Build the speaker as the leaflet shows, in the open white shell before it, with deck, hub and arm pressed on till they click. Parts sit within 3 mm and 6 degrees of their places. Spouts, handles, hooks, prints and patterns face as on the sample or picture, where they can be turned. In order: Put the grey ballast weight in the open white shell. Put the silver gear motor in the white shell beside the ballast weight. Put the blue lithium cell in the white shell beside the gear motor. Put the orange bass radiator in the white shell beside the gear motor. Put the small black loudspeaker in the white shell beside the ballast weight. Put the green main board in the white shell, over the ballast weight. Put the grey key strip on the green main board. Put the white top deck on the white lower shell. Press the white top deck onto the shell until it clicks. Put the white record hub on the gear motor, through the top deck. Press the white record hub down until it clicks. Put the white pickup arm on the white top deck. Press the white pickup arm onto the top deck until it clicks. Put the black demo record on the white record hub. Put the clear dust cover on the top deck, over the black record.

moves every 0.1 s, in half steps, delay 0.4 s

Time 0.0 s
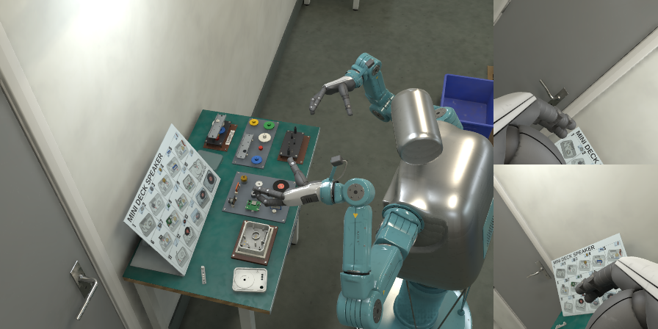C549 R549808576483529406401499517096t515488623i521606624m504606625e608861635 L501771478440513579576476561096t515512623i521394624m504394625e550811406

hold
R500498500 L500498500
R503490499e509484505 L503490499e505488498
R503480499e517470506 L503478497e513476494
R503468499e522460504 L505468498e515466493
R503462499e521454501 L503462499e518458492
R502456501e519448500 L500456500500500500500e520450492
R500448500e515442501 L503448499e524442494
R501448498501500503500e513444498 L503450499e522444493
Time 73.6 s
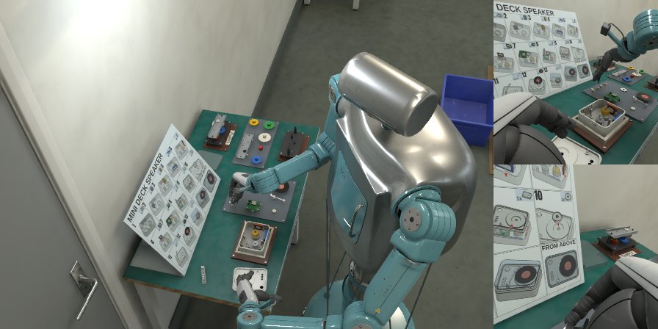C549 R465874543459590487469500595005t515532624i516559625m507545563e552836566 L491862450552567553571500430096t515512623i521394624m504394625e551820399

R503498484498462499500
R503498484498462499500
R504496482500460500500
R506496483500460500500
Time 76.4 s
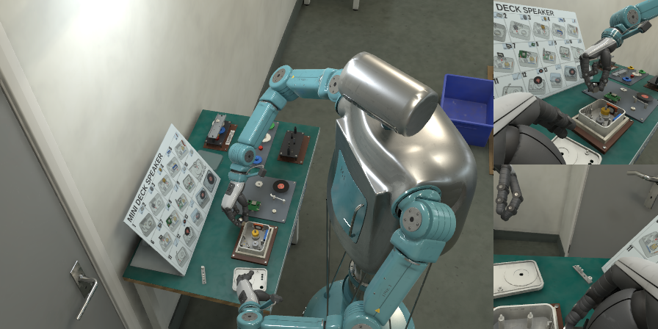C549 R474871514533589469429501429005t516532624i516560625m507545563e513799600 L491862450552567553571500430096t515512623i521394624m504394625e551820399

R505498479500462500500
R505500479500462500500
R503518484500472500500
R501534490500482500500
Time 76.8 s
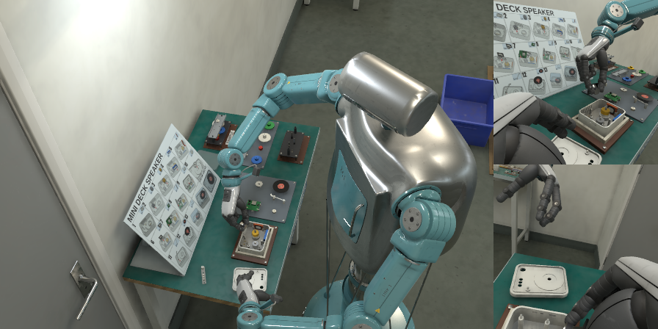C549 R475870510540589478450501414005t516532624i516560625m507545563e510802595 L491862450552567553571500430096t515512623i521394624m504394625e551820399

R501534496
R501522498
R500510500502500501500
hold
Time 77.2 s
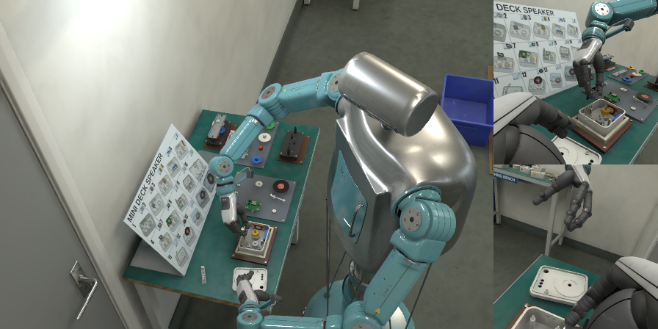C549 R476874507545589488472501404005t516532624i516560625m507545563e505806584 L491862450552567553571500430096t515512623i521394624m504394625e551820399

hold
R500502500500500506500e498494506
R500506500499498510500
R500512500499498508500
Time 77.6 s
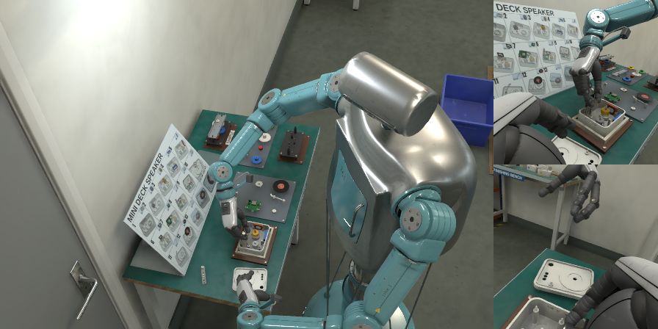C549 R476877507545589489473502404005t516532624i516560625m507545563e505807583 L491862450552567553571500430096t515512623i521394624m504394625e551820399

R501518503499500504500
R499520502
R498518499
R498518499
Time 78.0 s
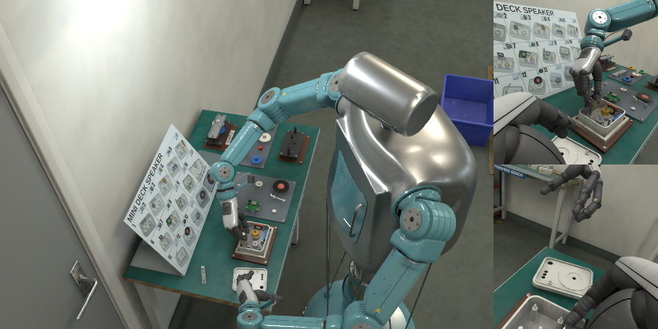C549 R476877506541591489474500403005t516532624i516560625m507545563e505807583 L491862450552567553571500430096t515512623i521394624m504394625e551820399

R500518500
R500518500t501519493
R500516500
R500512500
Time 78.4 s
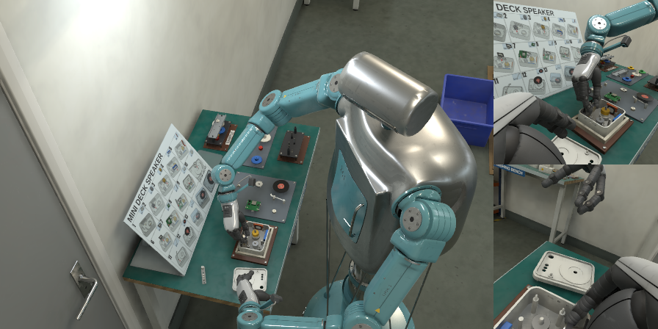C549 R476882507540591489474499403005t516532624i516560625m507545563e506809581 L491862450552567553571500430096t515512623i521394624m504394625e551820399

hold
R500500500
hold
Rt501514496i502487496
